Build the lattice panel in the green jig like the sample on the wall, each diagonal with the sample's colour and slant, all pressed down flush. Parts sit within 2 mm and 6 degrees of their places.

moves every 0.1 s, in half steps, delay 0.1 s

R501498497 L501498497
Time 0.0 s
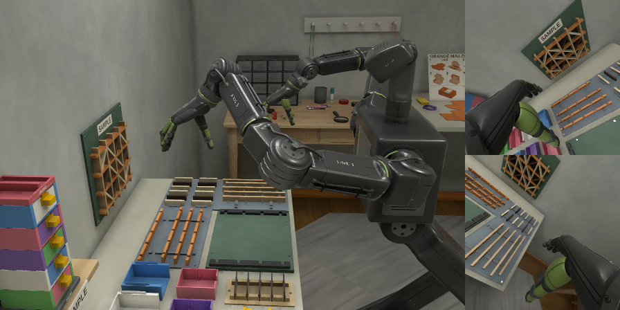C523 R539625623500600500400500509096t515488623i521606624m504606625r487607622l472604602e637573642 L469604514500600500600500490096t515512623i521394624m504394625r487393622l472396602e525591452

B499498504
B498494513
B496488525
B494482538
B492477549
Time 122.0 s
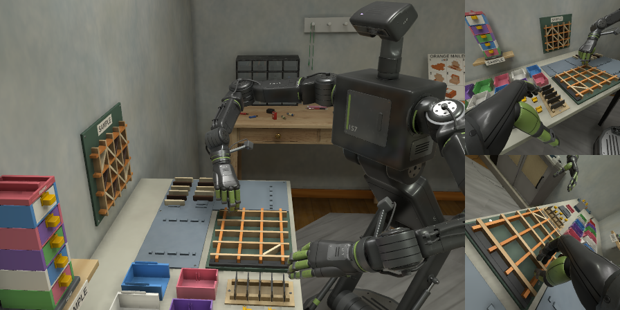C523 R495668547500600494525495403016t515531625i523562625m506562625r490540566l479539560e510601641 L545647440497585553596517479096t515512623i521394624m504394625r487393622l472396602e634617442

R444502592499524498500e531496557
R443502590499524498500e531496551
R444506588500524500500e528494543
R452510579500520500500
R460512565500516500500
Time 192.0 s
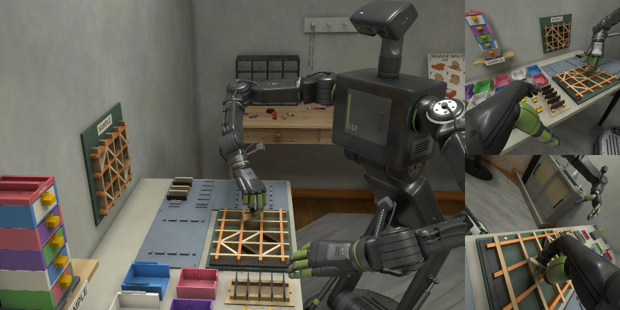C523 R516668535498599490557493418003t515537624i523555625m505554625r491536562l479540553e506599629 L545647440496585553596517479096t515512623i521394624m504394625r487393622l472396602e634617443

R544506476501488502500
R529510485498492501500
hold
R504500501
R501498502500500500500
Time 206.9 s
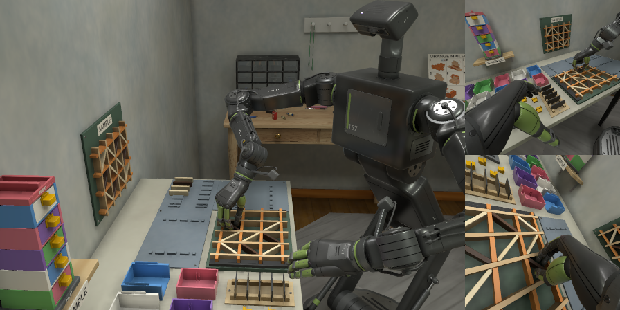C523 R497674530500600502424501435013t515532624i524560625m506560626r490537562l479541552e505606620 L545647440496585553596517479096t515512623i521394624m504394625r487393622l472396602e634617443

R490470519500494500500r500502503l500499504
R475480537498488501500l500499502
R458490560498480501500r500502502l500500502
R448496574498476501500l500500503e518476581
R442498580496474501500e523476577
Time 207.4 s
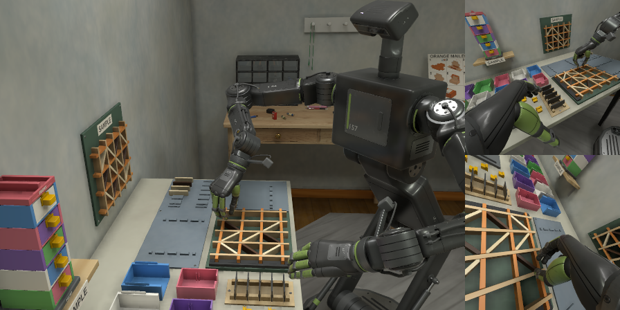C523 R492668537499600501430500428015t515532624i524562625m506562625r491539565l478539556e506602630 L545647439496585553596517479096t515512623i521394624m504394625r487393622l472396602e634617442

R440498581496472501500r500501501e526476573
R442498580497472499500l501499501
R443500580497472499500
R443498578496474501500
R445498577497474503500
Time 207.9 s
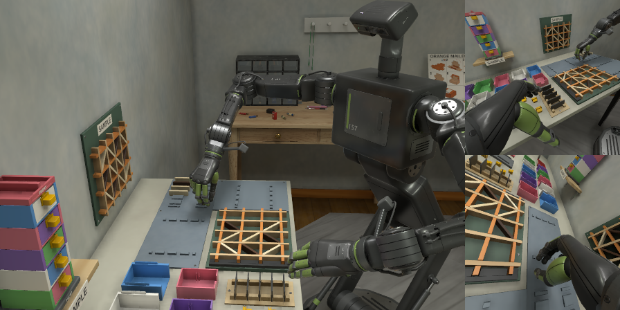C523 R476668559499600498451498413015t515532624i524562625m506562625r491540566l479539559e513596648 L545647440496585553596517479096t515512623i521394624m504394625r487393622l472396602e634617443

R445498577499472503500
R445498579498472501500
R445500579496472501500
R445504577496472501500
R450508567496474501500
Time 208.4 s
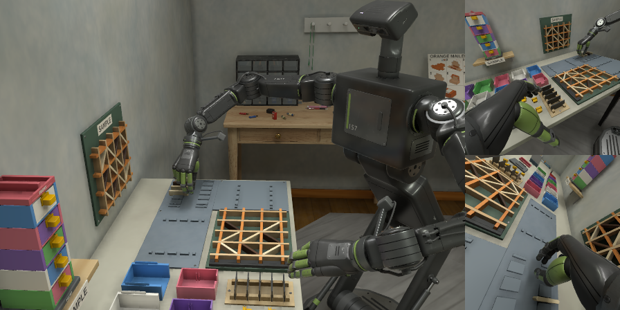C523 R459669580498600495473494404015t515532624i524562625m506562625r491540566l479539559e517598655 L545647440496585553596517479096t515512623i521394624m504394625r487393622l472396602e634617443

R458512555498478501500
R470512540499484503500
R482512528501490502500
R494508513501494502500
hold
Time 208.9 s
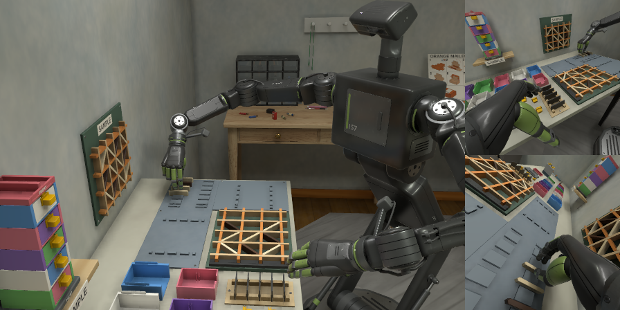C523 R449672594499600492490492401015t515532624i524562625m506562625r491540566l479539559e515604649 L545647440496585553596517479096t515512623i521394624m504394625r487393622l472396602e634617443

hold
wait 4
R504496499
hold
hold
hold
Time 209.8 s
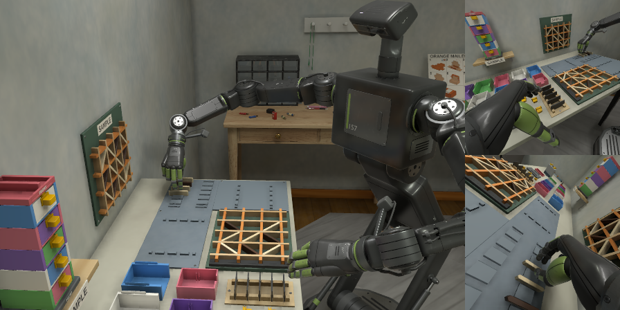C523 R449673594498600492491492401015t515532624i524562625m506562625r491540566l479539559e514604649 L545647440496585553596517479096t515512623i521394624m504394625r487393622l472396602e634617443

R502508499
R502516499e494502489
R503520501
R501516502500500500500
R502512499
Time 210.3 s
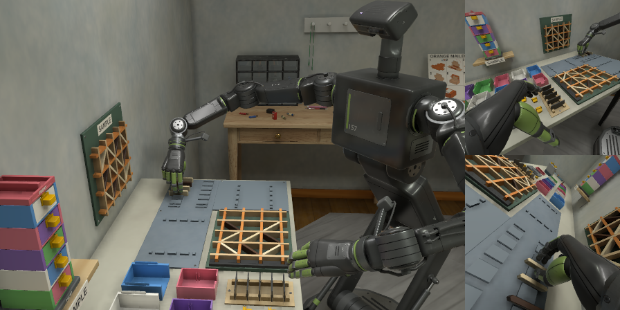C523 R449676594498600492491492401015t515532624i524562625m506562625r491540566l479539559e514605648 L545647440496585553596517479096t515512623i521394624m504394625r487393622l472396602e634617442

R502506499
hold
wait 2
Rt500505500i500495500m500495500
hold
Rt500505500i500495500m500495500
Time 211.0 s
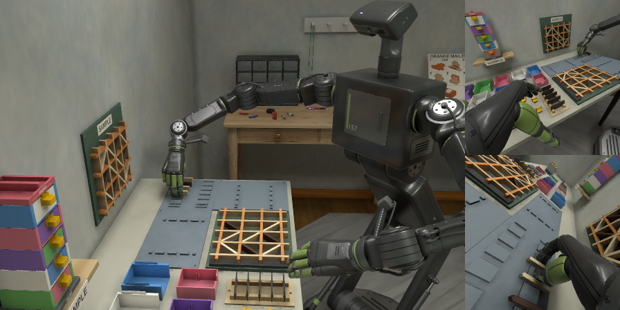C523 R449678594498600492491492401013t515533625i524561625m506561625r491540566l479539559e514606647 L545647440496585553596517479096t515512623i521394624m504394625r487393622l472396602e634617442

R503498501t500505500i500495500m500494500
Rt500500499m500499500
Rt500507498i499497499m499497498r499500499
Rt501514495i498495498m499495497r499500497l500501498
Rt502519493i498493497m499493496
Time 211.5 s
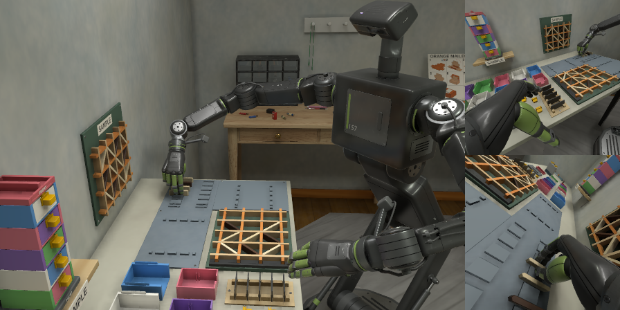C523 R449678594498600492491492401005t515536625i524555626m506556626r490540566l479539559e514606647 L545647440496585553596517479096t515512623i521394624m504394625r487393622l472396602e634617442

Rm500492496r500500497l501500497
Ri498491497m500491496r500500497l501500498
Ri498491496l501500498
Rr500500497l500500498
hold
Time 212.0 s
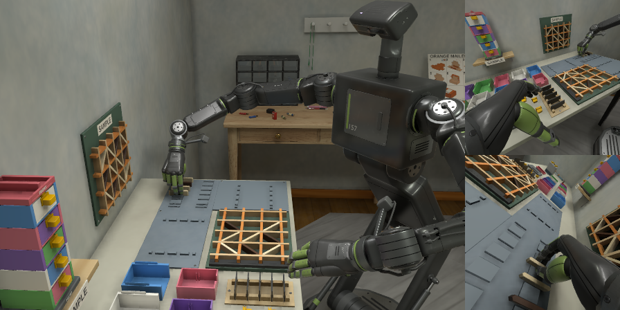C523 R449678594498600492491492401003t515538624i524556625m507556625r490540561l479540555e514606647 L545647440496585553596517479096t515512623i521394624m504394625r487393622l472396602e634617442

Rr500498500l500500498
Rr500498500
Rr500498501
Rr500498501
hold
Rr500498501
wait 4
R502488499
R502478499
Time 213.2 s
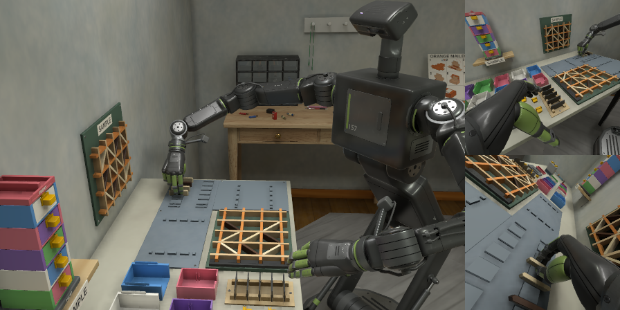C523 R449678594498600492491492401003t515538624i524556625m507556625r490535562l479539553e514606647 L545647440496585553596517479096t515512623i521394624m504394625r487393622l472396602e634617442

R502468499
R504462499
R516460486500496500500
R534468471500490500500
R551480452501484502500
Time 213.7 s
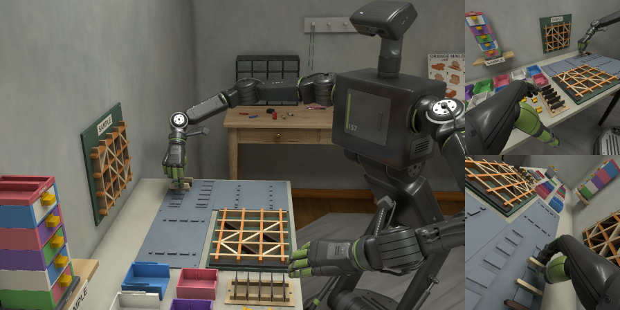C523 R451669592498600492494492400003t515538624i524556625m507556625r490535562l479539553e515602650 L545647440496585553596517479096t515512623i521394624m504394625r487393622l472396602e634617442

R563492437499478503500
R569496431499476503500e499494498
R571498432498476501500e495490493
R571496432498476501500
R571498432499476503500
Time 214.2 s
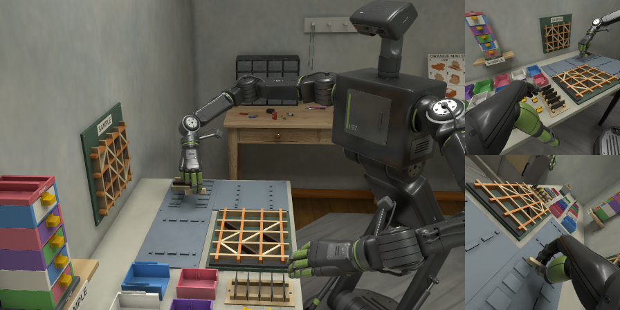C523 R468668574498600492514492401003t515538624i524556625m507556625r490535562l479539553e515600651 L545647440496585553596517479096t515512623i521394624m504394625r487393622l472396602e634617443

R571498432499476503500
R569498433501476502500
R569498433501476502500
R569498433498478501500e483500464
R569498433498478501500
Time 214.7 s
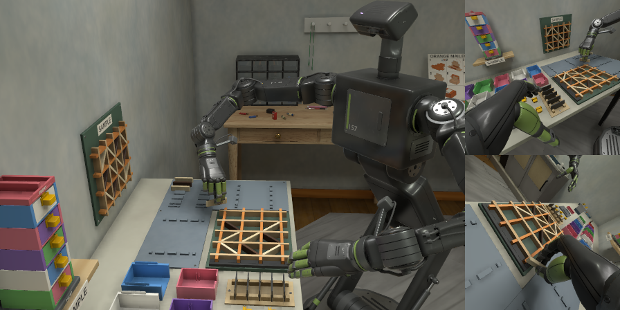C523 R487668555498600491536493407003t515538624i524556625m507556625r490535562l479539553e512601645 L545647440496585553596517479096t515512623i521394624m504394625r487393622l472396602e634617442

R569496433499476503500
R569498433499476503500
R568498433499476503500e482502445
R560498442499480503500
R551500452498484501500
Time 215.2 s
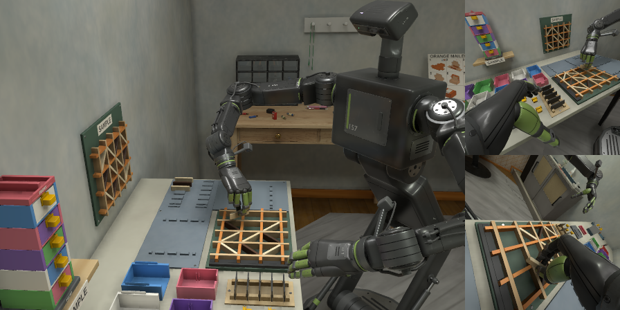C523 R505668537498599490556493418003t515538624i524556625m507556625r490535562l479539553e507602632 L545647440496585553596517479096t515512623i521394624m504394625r487393622l472396602e634617443

R537506468498488501500
R523510481500492500500
R510508492500496500500
hold
hold
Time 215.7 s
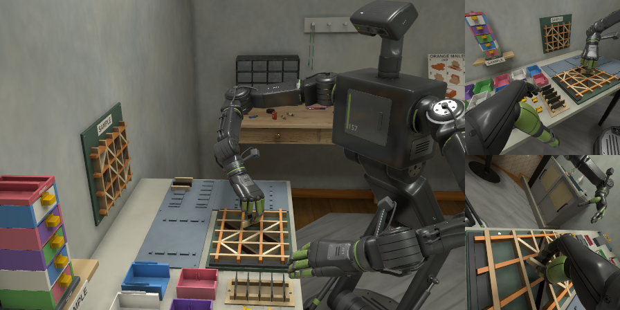C523 R512670530498599490563493422003t515538624i524556625m507556625r490535562l479539553e505604623 L545647440496585553596517479096t515512623i521394624m504394625r487393622l472396602e634617442

hold
hold
R501498504
hold
R499498504
hold
R501498502
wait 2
R503502501499498503500
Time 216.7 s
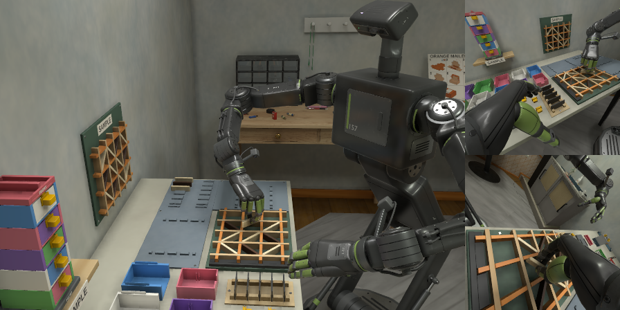C523 R512670530498599490563493422003t515538624i524556625m507556625r490535562l479539553e505604624 L545647440496585553596517479096t515512623i521394624m504394625r487393622l472396602e634617442

R503508501499496504500
R503508501
R503504501
R503502503498500501500
R506500504
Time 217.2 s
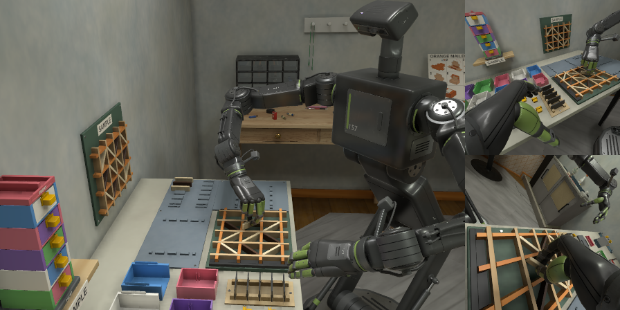C523 R512672530496599489564494423003t515538624i524556625m507556625r490535562l479539553e505604623 L545647440496585553596517479096t515512623i521394624m504394625r487393622l472396602e634617442

R506500504500500500500
R503502503501500497500
R501504502503500497500
R498506501504500494500
R498510501506500494500
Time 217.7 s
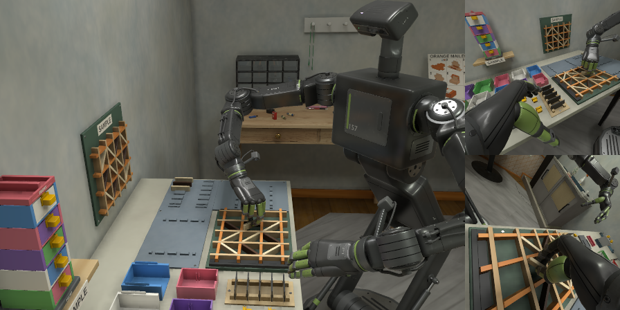C523 R513673530498600491564494423003t515538624i524556625m507556625r490535562l479539553e505605623 L545647440496585553596517479096t515512623i521394624m504394625r487393622l472396602e634617442

R500510500
R500510500503500497500
R501510502
R501508502
R501504502e499496496
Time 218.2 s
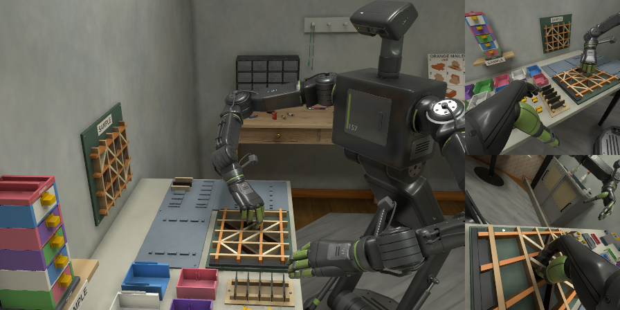C523 R512676530502600494564494423003t515538624i524556625m507556625r490535562l479539553e505607620 L545647440496585553596517479096t515512623i521394624m504394625r487393622l472396602e634617442

hold
hold
Rt502514495i498493497m499493497r500499501
R501498502t501506498i499497499m500497499r500500501
R501496502t500499500i500501500m500501500r500501500
R501492502t500497500i500503500m500503500r500501499
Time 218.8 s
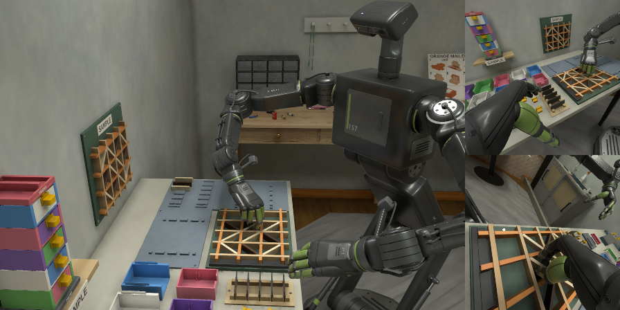C523 R512677530502600494564494423004t515537624i523556625m507556626r490535563l479539553e505607620 L545647440496585553596517479096t515512623i521394624m504394625r487393622l472396602e634617442

R501486502t500496500i500505500m500505500
R501480502t500496500
R503472501m500504500r500501501l500500502
R499466504m500502500r500502502l500500503
R485470518498504501500
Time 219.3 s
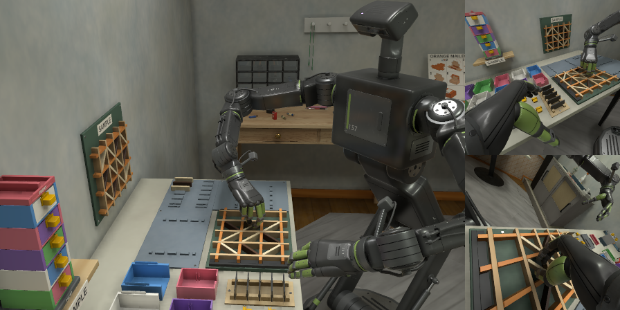C523 R512673530502600494564494423014t515532624i523561625m507562626r490536562l479539553e505605621 L545647440496585553596517479096t515512623i521394624m504394625r487393622l472396602e634617442

R470480536500510500500
R455490558499518498500r500501501l500500502
R440496575499522498500r500501501e515488565
R433498581500524500500r500501501l500500502
R433498579500524500500r500501501l500500502
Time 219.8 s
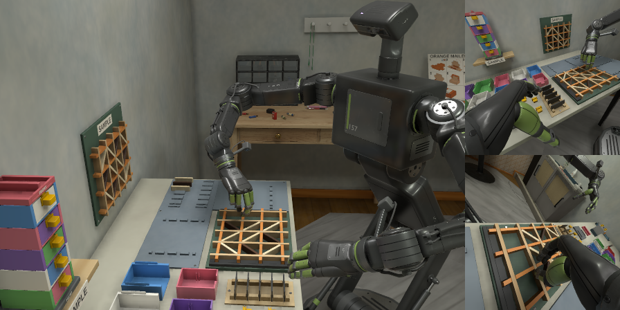C523 R503668542501600493554493416015t515532624i523561625m507563626r490538564l479539557e507602633 L545647440496585553596517479096t515512623i521394624m504394625r487393622l472396602e634617442

R433498579500524500500r500501501
R435498579499524498500r500501501
R435498579500524500500l500500501e518494538
R435500580502524499500e519492536
R433498579500524500500e517494530
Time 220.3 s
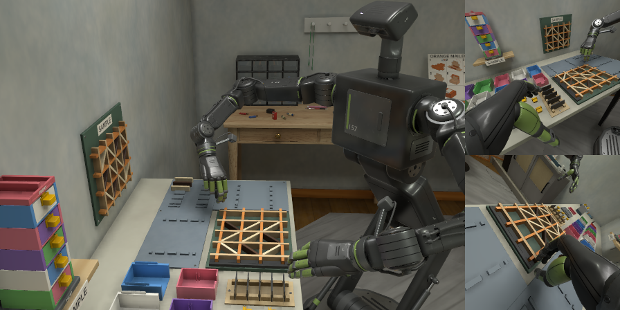C523 R484668563500600492534493406015t515532624i523561625m507563626r490539566l479539559e513601648 L545647440496585553596517479096t515512623i521394624m504394625r487393622l472396602e634617442

R433498579500524500500e515500524
R435498579500524500500e510498517
R435500579500524500500
R435502579500524500500
R436504576502524499500
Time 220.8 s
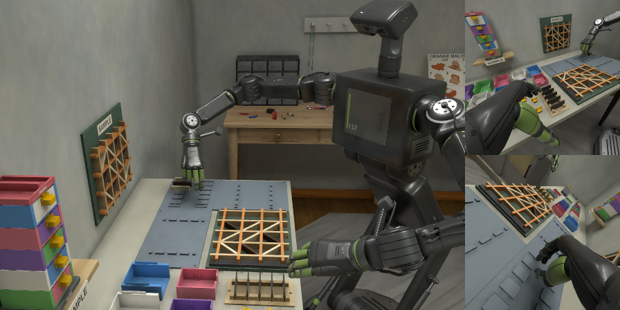C523 R465668585499600492511492401015t515532624i523561625m507563626r490540566l478539560e517600654 L545647440496585553596517479096t515512623i521394624m504394625r487393622l472396602e634617443

R443508567502522499500
R454512555500518500500
R468514541501512502500
R482512526501508502500
R493506511
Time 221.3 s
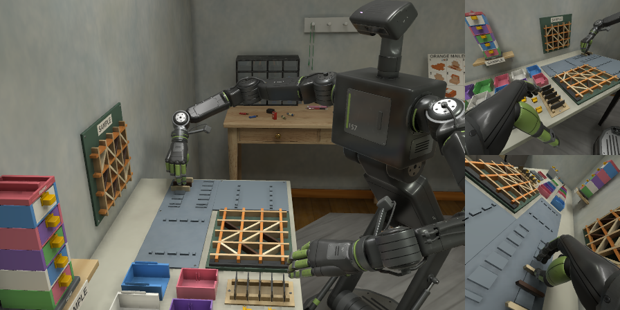C523 R451672602499600492493492401015t515532624i523561625m507563626r490540566l478539560e517603653 L545647440496585553596517479096t515512623i521394624m504394625r487393622l472396602e634617443

R499500503
R502496499500500500500
hold
R502498499
R501506497
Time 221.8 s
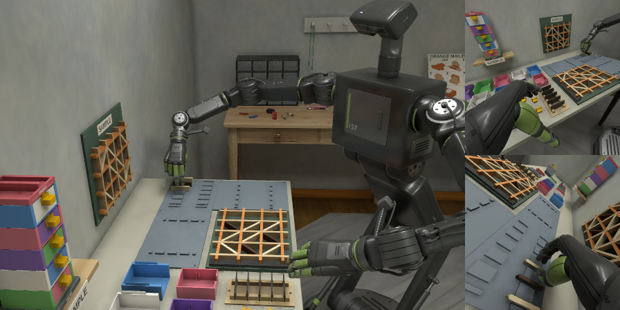C523 R450673603498600493491492401015t515532624i523561625m507563626r490540566l478539560e517603653 L545647440496585553596517479096t515512623i521394624m504394625r487393622l472396602e634617443

R503516497
R504520499
R503518501
R502510499
R502506499
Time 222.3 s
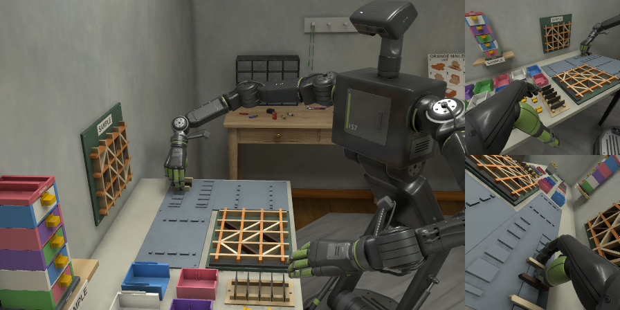C523 R450677603498600493491492401015t515532624i523561625m507563626r490540566l478539560e516605651 L545647440496585553596517479096t515512623i521394624m504394625r487393622l472396602e634617443

hold
hold
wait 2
R504496499
Re497494499
R504496499
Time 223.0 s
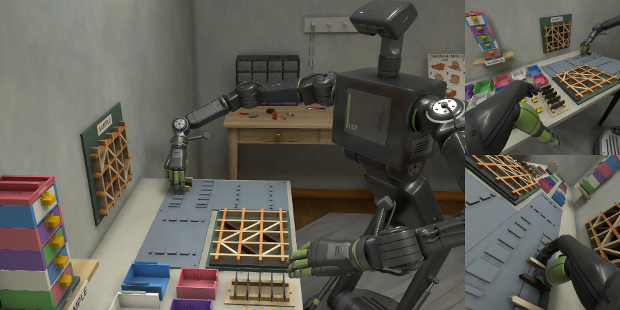C523 R450678603498600493491492401015t515532624i523561625m507563626r490540566l478539560e516606651 L545647440496585553596517479096t515512623i521394624m504394625r487393622l472396602e634617443

hold
hold
hold
Rt500505500i500495500m499494500
hold
Ri500495500m500494499
